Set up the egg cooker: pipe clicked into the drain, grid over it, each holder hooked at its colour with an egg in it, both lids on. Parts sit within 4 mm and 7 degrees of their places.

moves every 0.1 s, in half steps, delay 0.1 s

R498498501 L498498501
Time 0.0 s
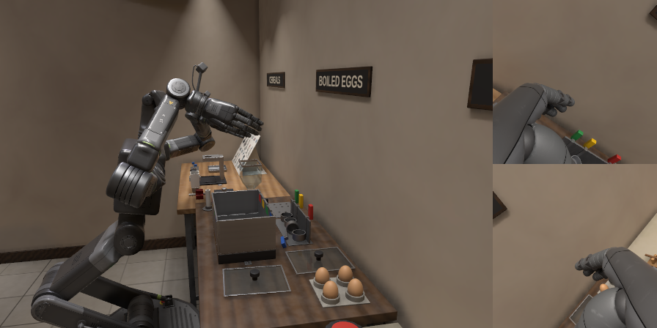C514 R497528518566549557563506423096t515488623i521606624m504606625r487607622l472604602e421560464 L486551625557538427425488435096t515512623i521394624m504394625r487393622l472396602e438575707

R496492501 L496492501
R494478500501500498500e488480499 L494478500501500498500e509500484
R492460500e478456496 L492460500e509496475
R490444499e470436496 L492444500e506486469
R492436500e465424499 L494436500e502476469
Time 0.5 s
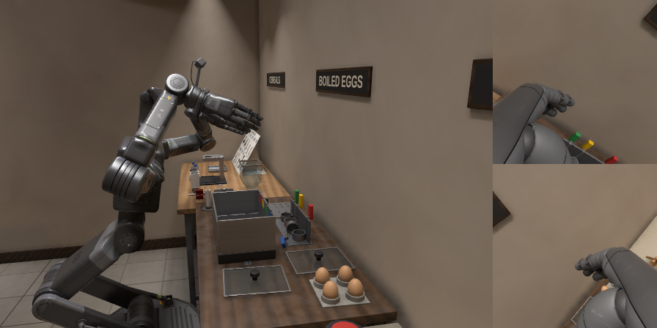C514 R496522518566548558563506423096t515488623i521606624m504606625r487607622l472604602e417553463 L486544625557537427424489435096t515512623i521394624m504394625r487393622l472396602e439574704

R495442503e471428499 L498442501e499474475
R499448504e476434498 L501448502e496474478
R501452502e480438497 L501454504e493474481
R503450503e480436499 L501454502e493474479
R501452502e482438497 L501454502e493476479
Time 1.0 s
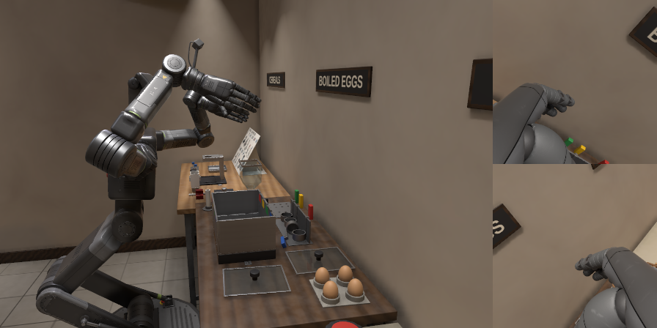C514 R495509518566548558563506423096t515488623i521606624m504606625r487607622l472604602e411536463 L485531625557538427424489435096t515512623i521394624m504394625r487393622l472396602e438567698

R501452504e482436499 L501454502e496476476
R503456505e484440498 L501458502e499482475
R505466503e490450497 L503468503e497490472
R505484503499500502500e497470497 L503484503499500502500e501506473
L503496505e503512480
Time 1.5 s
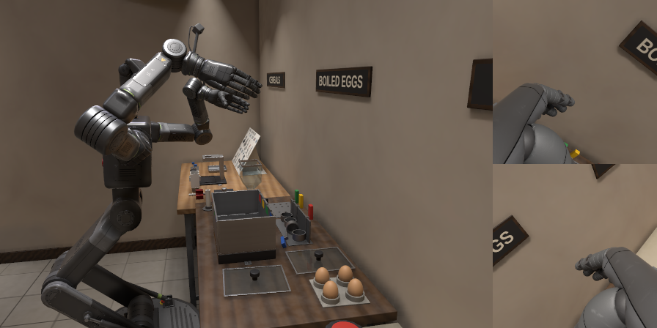C514 R496500518566548558563506423096t515488623i521606624m504606625r487607622l472604602e408523463 L486523625557538427424489435096t515512623i521394624m504394625r487393622l472396602e437564692

hold
hold
L499496502
hold
hold
Li501500500r500505501
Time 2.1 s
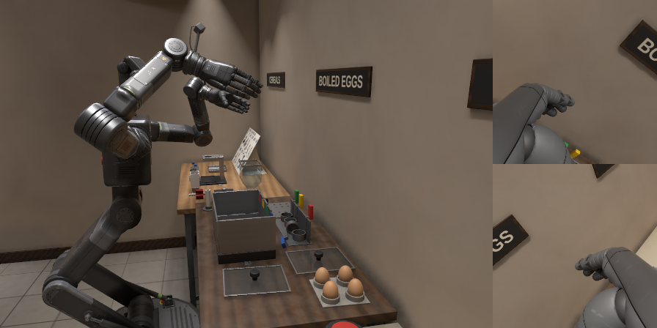C514 R496501518566549557563506423096t515488623i521606624m504606625r487607622l472604602e408523463 L486523625557538427425488435096t515512623i521394624m504394625r487393622l472396602e438565691

Lm501500500r500528499l501515506
Li502500500m502500500r501560478l505546502
Lr502560452l507564478
Lr503536447l506549454
Lr502509465l503521458
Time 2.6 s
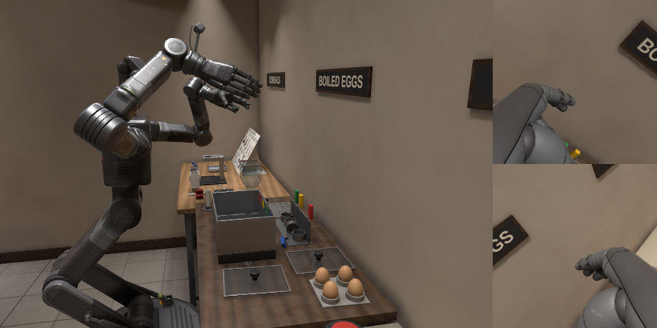C514 R496501518566549557563506423096t515488623i521606624m504606625r487607622l472604602e408523463 L486523625557538427425488435096t515512623i523394624m506394625r490460580l478460585e438565691

Ll500500478
Ll500499493
Lr500500499l500499497
Ri501500500r500495501 Lr500500499l501500498
Rm501500500r500472499l501485506 Ll501500498
Ri502500500m502500500r501440477l505454502 Ll501500499
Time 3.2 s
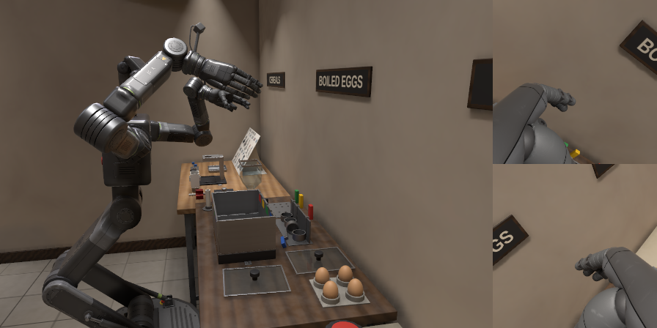C514 R496501518566549557563506423096t515488623i522605624m504606625r487599623l472602604e408523463 L486523625557538427425488435096t515512623i523394624m506394625r490460566l478461560e438565691

Rr502440452l507436478
Rr504464447l506451454
Rl504479458
Rr500500487l501499476
Rr500501497
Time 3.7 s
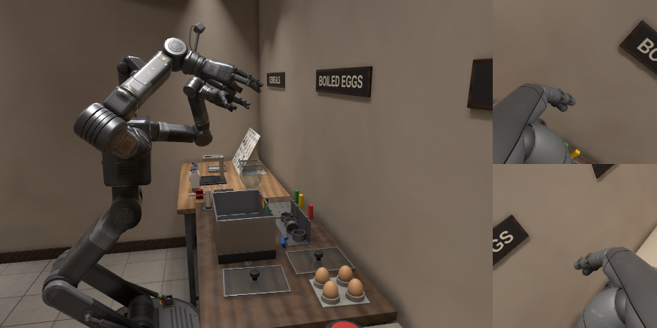C514 R496501518566549557563506423096t515488623i523606624m506606625r490540567l478538563e408523463 L486523625557538427425488435096t515512623i523394624m506394625r490460566l479461560e438565691

R499498504496498499500t500504501i501493501m500496500r500500499l501501497 L497498503502502499500t500496501i501507501m500504500
R494498507492490500500t500510501i501487501m500490500 L493496502509508498500t500490501i501513501m500510500e490482522
R487500509482478499500t500511501i500486501m500488500 L484496504518516496500t500489501i500514501m500512500e479474538
R481502507474466497500t500512500i500488500m500488500l500500499 L476494506530526496500t500488500i500512500m500512500e473468545
R477508502464458494500t500512500i500489500m500488500 L469494508539536492500t500488500i500511500m500512500e473480538
